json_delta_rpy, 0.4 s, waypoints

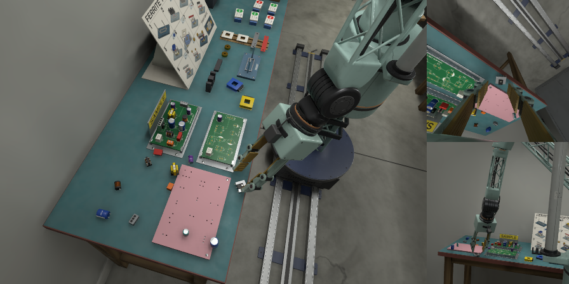R 375 663 55, 36 28 -89, -54 84 5, 60. Base. Camera 418 1045 772, 9 -54 -84, -96 -28 7

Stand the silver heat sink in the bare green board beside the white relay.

{"arm": {"position": {"x": -9.3, "y": 5.2, "z": -6.8}, "rotation": {"roll": -0.9, "pitch": -3.4, "yaw": 2.6}}, "base": {"forward": -0.1, "left": 0.0, "turn_left": 0.0}}
